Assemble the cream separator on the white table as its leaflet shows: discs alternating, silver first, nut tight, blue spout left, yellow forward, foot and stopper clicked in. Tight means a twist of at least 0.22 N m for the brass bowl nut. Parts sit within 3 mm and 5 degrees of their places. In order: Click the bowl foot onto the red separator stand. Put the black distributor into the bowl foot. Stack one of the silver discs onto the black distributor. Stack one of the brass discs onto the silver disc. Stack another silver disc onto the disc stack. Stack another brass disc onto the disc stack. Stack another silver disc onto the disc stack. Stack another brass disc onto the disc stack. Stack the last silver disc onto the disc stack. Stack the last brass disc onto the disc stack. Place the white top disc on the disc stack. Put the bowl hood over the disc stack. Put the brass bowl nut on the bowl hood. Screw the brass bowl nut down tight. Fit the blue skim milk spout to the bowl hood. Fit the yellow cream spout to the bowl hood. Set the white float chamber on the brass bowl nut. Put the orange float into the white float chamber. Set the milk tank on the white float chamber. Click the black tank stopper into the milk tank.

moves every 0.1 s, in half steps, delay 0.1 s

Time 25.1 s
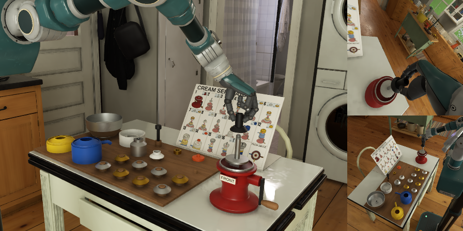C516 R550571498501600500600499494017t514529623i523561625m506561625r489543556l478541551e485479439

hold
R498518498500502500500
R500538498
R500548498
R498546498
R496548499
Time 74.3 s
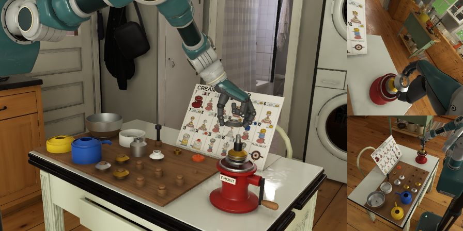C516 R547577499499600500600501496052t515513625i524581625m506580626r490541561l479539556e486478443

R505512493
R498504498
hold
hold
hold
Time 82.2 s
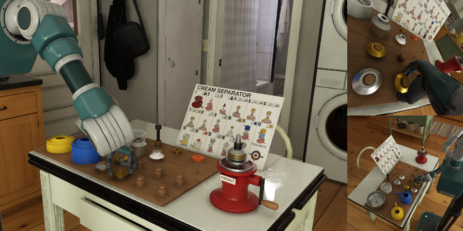C516 R455631534500600500590500545053t515512624i524580625m506579626r490541563l479540557e462564446

R509454494500502500500t500504500e523476494
R526442489500506500500t500503500i500498500
R550428482500508500500t500502500r500500501l501500501
R565422476500510500500
R572422472500512500500i500499500m500499500r500500502
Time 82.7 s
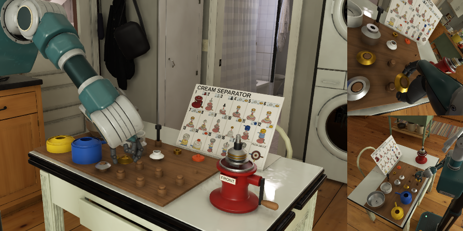C516 R460618532500600500591500542052t515512624i524580625m506579626r490541561l478540555e469556443

R574426472498512498500l500500501
R576428471498512498500e553392480
R580430471500514500500
R582432470500514500500
R584436468500514498500
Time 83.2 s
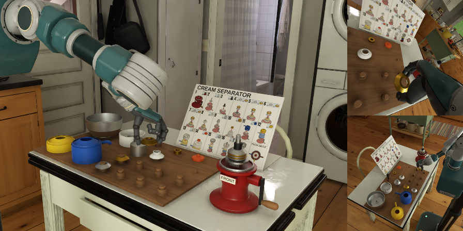C516 R483596523500600499595500530053t515512624i524580625m506579626r490541563l478540557e483529438

R584438468500514498500t499503500
R584440470500514498500
R590444469498514498500
R593448464500516500500
R595452462500516500500t501503500m500498499
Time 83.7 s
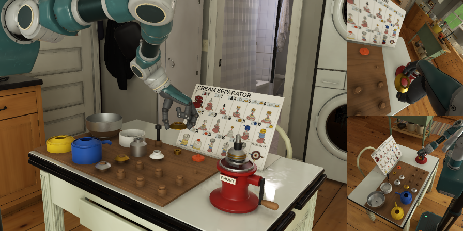C516 R508581514500600498598500517053t514512624i524580625m506579626r490541563l478540557e488485442

R594460460500516498500
R596472459500516498500e489466506
R597486461500516498500t500504500i500498500
R593504464498514498500t500505500r500500499l501500499
R578520469498512498500m500498500
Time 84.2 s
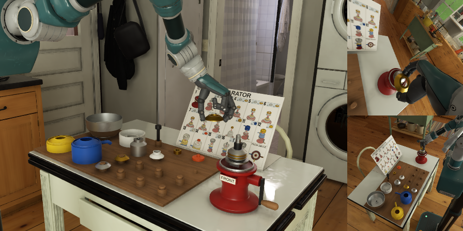C516 R535573503500600498600500502052t515512624i524580625m506579625r490541563l478540557e484471444

R556530475500510498500r500500498
R535528483500506498500t500504500l500500499
R517522491500504498500t500503500
R506512497t500502500m500498500r500500501
Rl500500501
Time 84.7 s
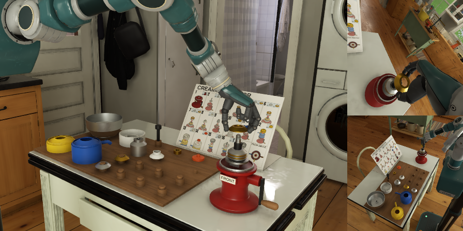C516 R549579498500600497600500494052t515512625i524580625m506579625r490541561l479540556e488481443

Rm500499500
Rr500500501
hold
hold
R498514498502500502500
R499528496e506526497
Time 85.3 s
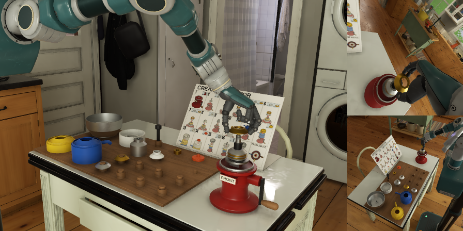C516 R550580498500600497600500494052t515512625i524579625m506579626r490541563l478540557e488482443

R499538496502500502500
R498542498
R496544499
R496538499
R496528499
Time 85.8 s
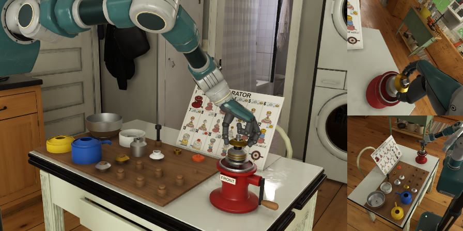C516 R550591497499600499600501494052t515512625i524579625m506579626r490541563l478540557e489494441

R496520501
R496510501
hold
hold
hold
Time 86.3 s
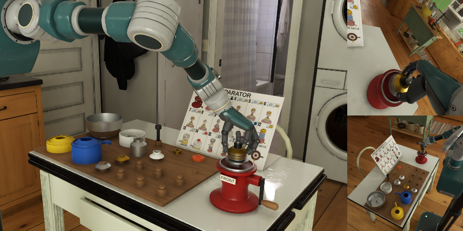C516 R550596498499600499600501494052t515512625i524579625m506579626r490541563l478540557e489502439

hold
Rt500502500i500499500
Rt500501500i500500501m500499500
Rt500499500i500501500m500501500
R496494501t500498500i500502500m500502500
R496472501t500497500i500503499m500503500
R494448501t500497500i500503500m500503500
R487424507500498500500t500492500i500509500m500510500r500500501l500500501
R476412511500496500500t500491500i500510500m500511500r500500502l500500502e488390525
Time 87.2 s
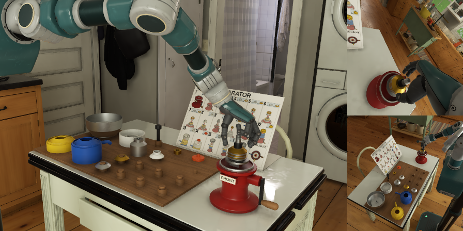C516 R550589498499600499600501494059t515508625i524583626m506582626r490541563l478540557e489493441

R453420519500490500500t500494500e479400518
R430442529500486500500r500500502
R413472535500482500500l501500501
R406498540500480502500
R404520543500478502500e506516497
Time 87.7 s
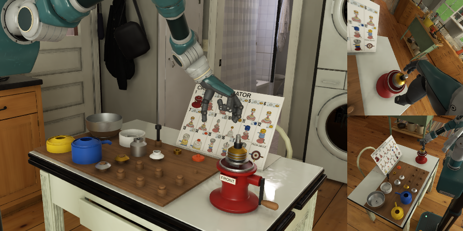C516 R533573505500600499600500507076t515501625i524592625m506593626r490541565l478540559e484471445

R404532543500478500500e514534497
R404538543500480500500
R408542540500480502500
R408548540500480502500
R410550539500480500500
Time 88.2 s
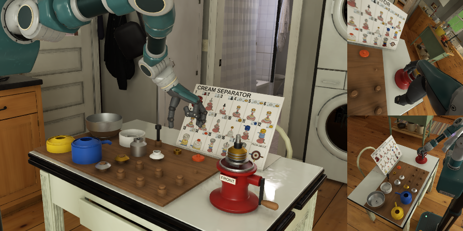C516 R508582517499600499597501526076t515501625i524592625m506593626r490541566l479540559e488483443

R411552537500480500500
R411552537500480500500
R411554537500482500500
R410554539500482500500
R410554541500480500500
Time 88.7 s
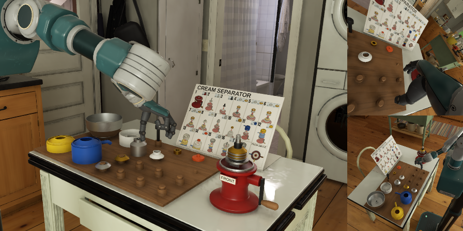C516 R484596527500600499590500543076t515501625i524592625m506593626r490541566l479540559e483528437

R412554541500480500500e462592525
R413556537500482502500e462580527
R413556537500482502500e458574526
R413554537500480500500e455568529
R413554537502480500500e455560529
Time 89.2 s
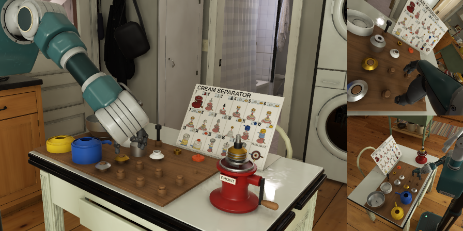C516 R461611538500600499581501559076t515501625i524592625m506593626r490541566l479540559e471555444

R415552536502482500500e457554529
R423546535500484500500
R434538529500486500500
R449530522500488502500
R466520513500492502500
